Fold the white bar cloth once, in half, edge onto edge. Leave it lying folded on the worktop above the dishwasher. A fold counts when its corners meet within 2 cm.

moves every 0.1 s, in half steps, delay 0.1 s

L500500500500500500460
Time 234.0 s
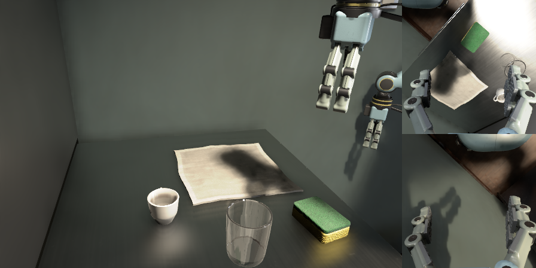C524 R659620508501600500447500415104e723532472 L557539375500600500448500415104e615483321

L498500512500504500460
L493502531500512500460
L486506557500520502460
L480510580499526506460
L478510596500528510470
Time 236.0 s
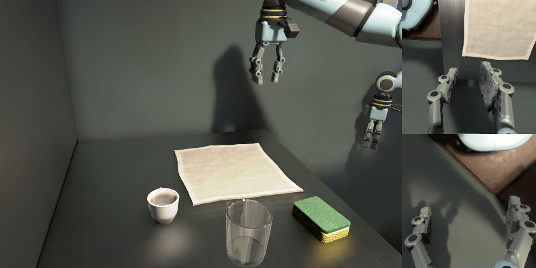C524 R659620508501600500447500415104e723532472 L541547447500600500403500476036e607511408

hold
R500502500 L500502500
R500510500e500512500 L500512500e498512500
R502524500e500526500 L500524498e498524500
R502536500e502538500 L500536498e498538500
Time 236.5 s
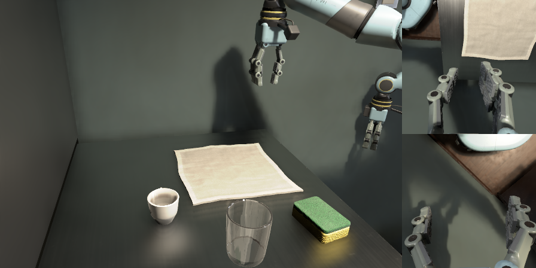C524 R659621508501600500447500415104e722533472 L541549447500600500403500476036e607511408

R500546500e500542500 L500544500e500542500
R500554500e497544504 L502554500e502546500
R500550500e498544502 L502550500e502544500
R500544500e500544500 L500544500e500542500
R500540498e500544498 L500542500e498542500
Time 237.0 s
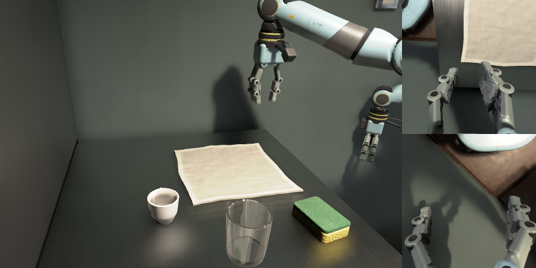C524 R659634508501600500447500415104e722543473 L541561447500600500403500476036e608522407

R502542498e500544498 L500544500e500542500
R500540500e502542498 L500540498e500542500
R500542500e500542500 L500540500e500542500
R500542500e500542500 L502542500e500542500
R500540500e500542500 L502542500e500542502
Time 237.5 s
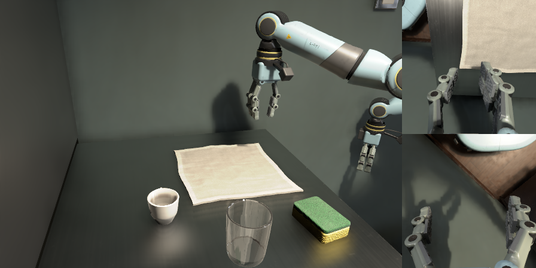C524 R659645508501600500447500415104e722554473 L541572447500600500403500476036e608533407

R500540500e500542500 L500540500e498542500
R502540500e500542498 L500538500e498542502
R502542500e500542500 L500540498e498542500
R500540500e500542500 L500540498e500542500
R500540500e500542500 L500542500e500542500
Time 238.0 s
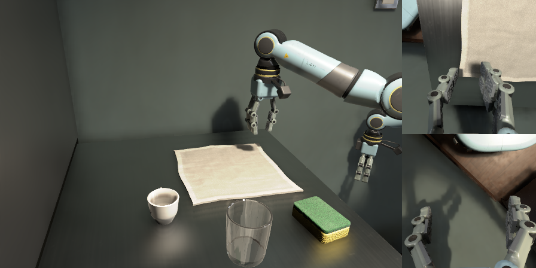C524 R659656508501600500447500415104e722565473 L541583447500600500403500476036e608544408

R500540500e500542498 L502540500e500542502
R500536500e503542496 L502534500e498542502
R500526500e503540494 L500526500e496540501
R500514498e503526494 L500514500e496524501
hold
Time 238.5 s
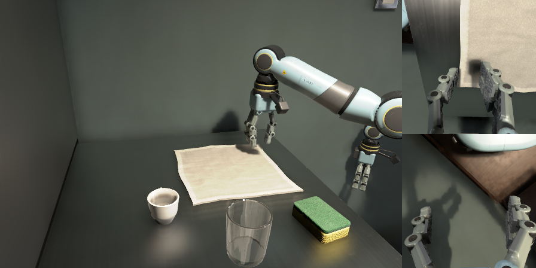C524 R659664508501600500447500415104e722576472 L541592447500600500403500476036e607555408

R500500500
hold
hold
hold
L502502502
L503506505
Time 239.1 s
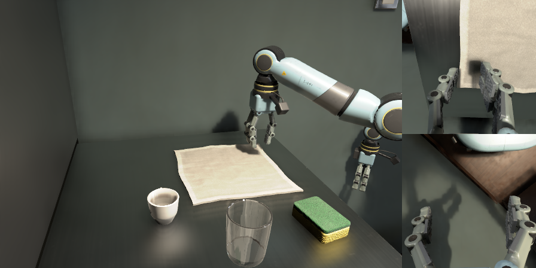C524 R659664508501600500447500415104e723577472 L541592447500600500403500476036e607556408

L505508507
L505508505
L503510505
L502512502
L502512502
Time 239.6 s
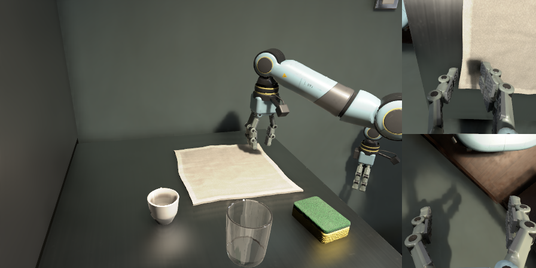C524 R659664508501600500447500415104e723577472 L542595448500600500403500476036e608557409

L500510500
L500510500
L500512498
L500512500
L500512500
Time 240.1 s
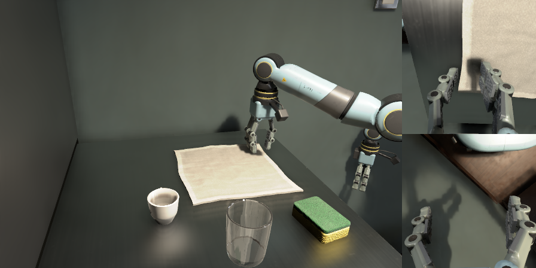C524 R659664508501600500447500415104e723577472 L542598448500600500403500476036e609557408

L500510500
L502512498
L502512500
L500498500
hold
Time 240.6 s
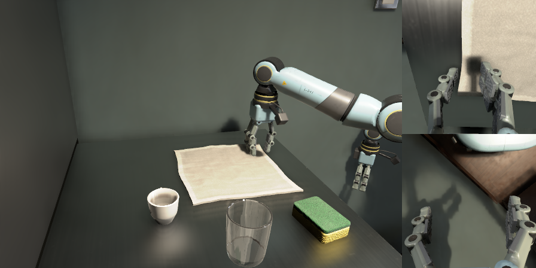C524 R659664508501600500447500415104e723577472 L542600449499600500403499476036e609558408

L500500500
hold
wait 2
L500500500500500500491
L498500498
L494500497500500500482
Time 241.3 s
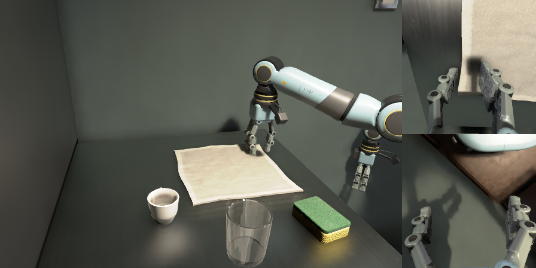C524 R659665508501600500447500415104e723577472 L542599449499600500403500476035e609558408

L492502497
L492502499500500498491
L490502498
L490504498500500500494
L490502496
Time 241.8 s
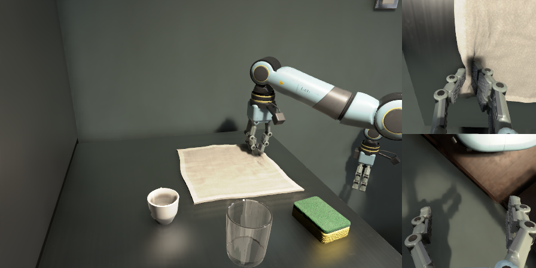C524 R659665508501600500447500415104e723577472 L540599448500600500403500476008e607556408

L490504496
hold
hold
hold
L496480499501500504500
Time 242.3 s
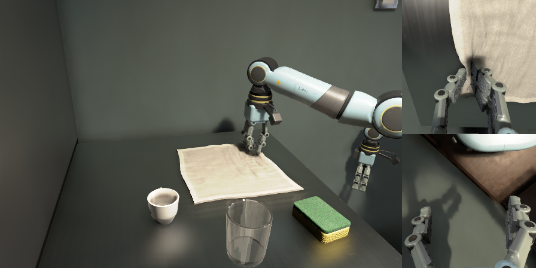C524 R659665508501600500447500415104e723577472 L538600448500600500403500476006e606555408

L492458497502500511500
L479432494506500515500
L467418492505500519500
L447414489505500519500
L434428485505500519500
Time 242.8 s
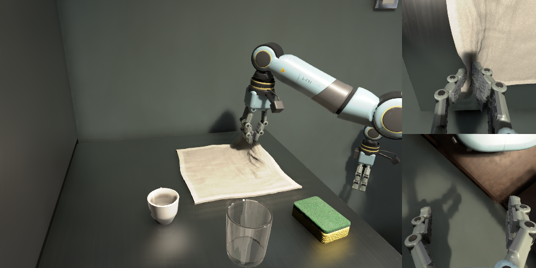C524 R659664508501600500447500415104e723577472 L534587447490599503403491476006e605555407

L418446482507500519500
L408468480507500521500
L406494480507500521500
L408520480507500521500
L416548482507500521500
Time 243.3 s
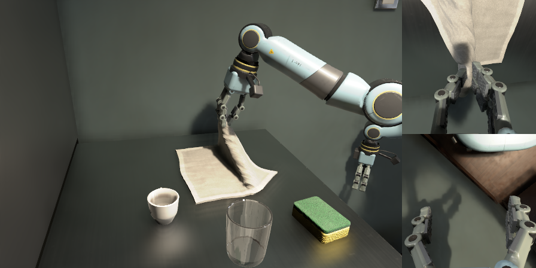C524 R659665508501600500447500415104e723577472 L513576442473596508406476475006e596546403

L430566484507500521500
L451566488505498519500
L473552493505500517500
L488530498
L498512500501500504500
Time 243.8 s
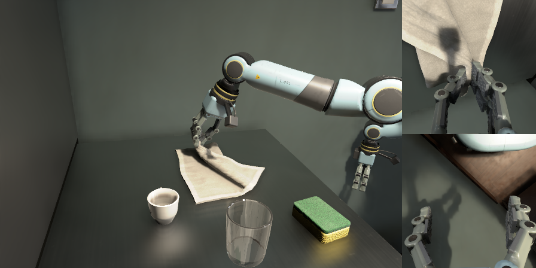C524 R659665508501600500447500415104e723577472 L497590439458590513411463473006e594545400

hold
hold
hold
L493508503
L487514506
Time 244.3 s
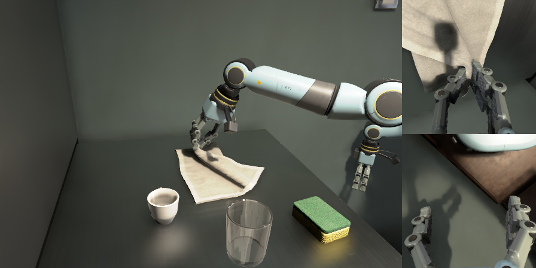C524 R659665508501600500447500415104e723577472 L496592439457589513412461473006e594545400

L489512506
L493504503500500500518
hold
L500496500
hold
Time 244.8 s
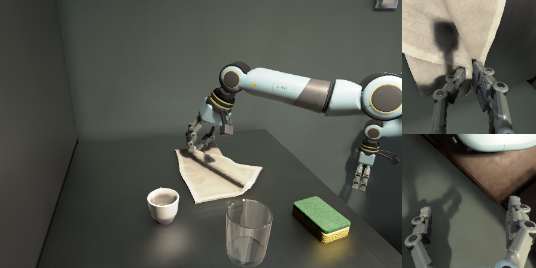C524 R659665508501600500447500415104e723577472 L494594440457589513412462473017e593543402

hold
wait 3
L496486497500500502516
L493470495500498500500
L502452490501492492500
L520444487503486484500
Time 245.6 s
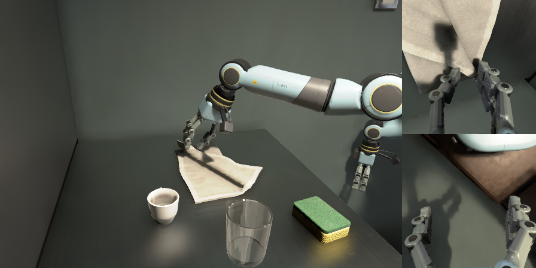C524 R659665508501600500447500415104e723577472 L494590439457589513412462472040e591542401

L545448483504480478500
L567462477502476476496
L578480473500474474500
L582496471501474472500
L580514471501472472500
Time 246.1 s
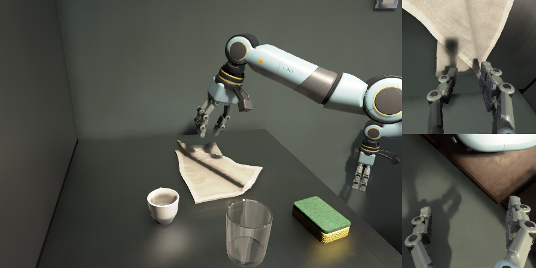C524 R659665508501600500447500415104e723577472 L505580434470595508413477456036e593545398

L578528471498472473500
L569544473496472473500
L559554477494472473500
L537556486496476477500
L517546493497482483500
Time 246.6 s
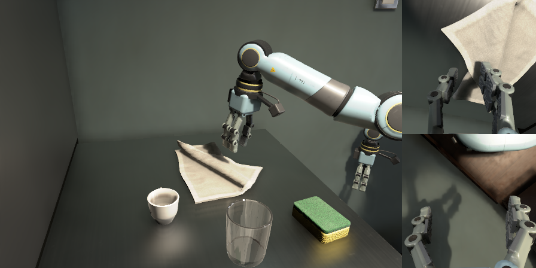C524 R659665508501600500447500415104e723577472 L523588428491600502423494436036e598551394

L507526497498490489500
L502508500499496496500
hold
hold
hold
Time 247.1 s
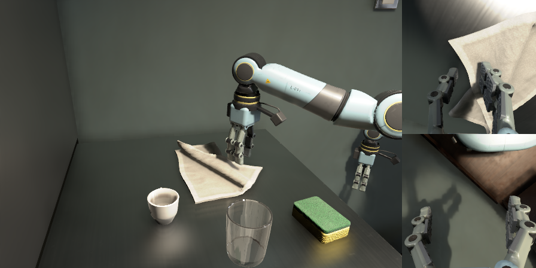C524 R659665508501600500447500415104e723577472 L526594427500600499429499430036e597551395

L505502497
L507504493
L508506491
L505506493
L503508494
L503510494
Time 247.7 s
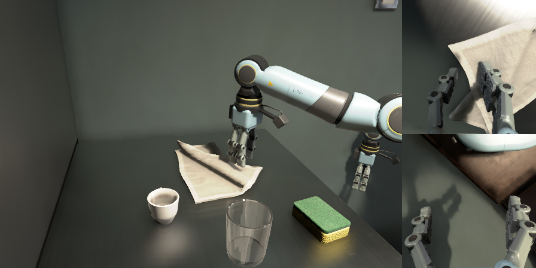C524 R659665508501600500447500415104e723577472 L527595425500600500429499430036e598552393

L503510496
L502510498
L500512500
L500512500
L500510500
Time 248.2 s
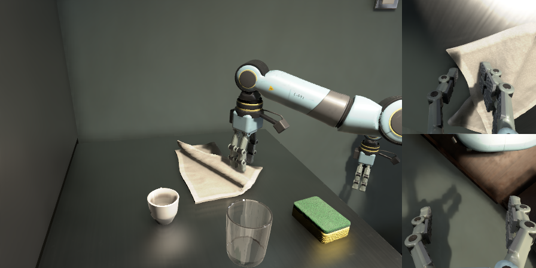C524 R659665508501600500447500415104e723577472 L527598425500600499429499430036e599553393

L502512500
L502512500
L500498500
L500498500
hold
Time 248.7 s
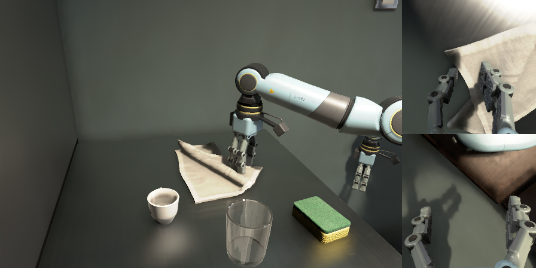C524 R659665508501600500447500415104e723577472 L527599425499600499429499430036e600553393

hold
hold
hold
L500500500500500500490
L498502498
L497504495500500500490
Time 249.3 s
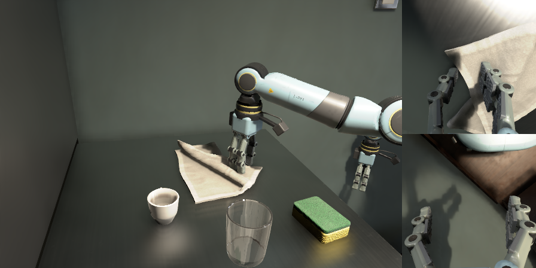C524 R659665508501600500447500415104e723577472 L527599425499600499429499430036e599553393

L495502493500500498490
L493502493500500500490
L493504493500500500490
L493504493500500500492
L493502493500500500495
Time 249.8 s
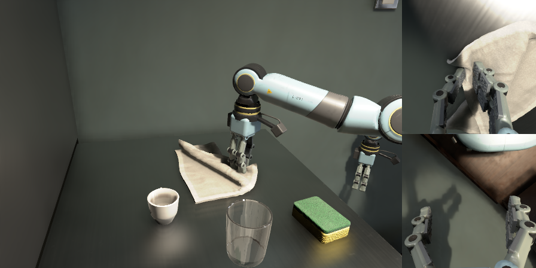C524 R659665508501600500447500415104e723577472 L526600423499600499429499430010e599552392

L495502493
L495504495
hold
hold
L500504498500500500490
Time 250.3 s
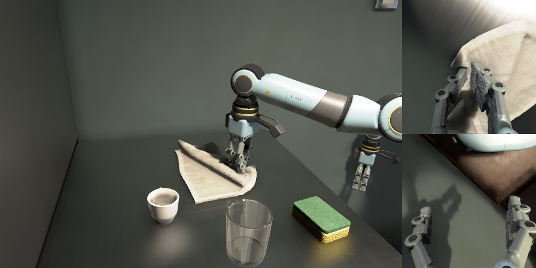C524 R659665508501600500447500415104e723577472 L524600422499600499429499430005e598551392

L498498500
L494488499500502502500
L487476496501504506500
L474462485500506510500
L462452473500508512500
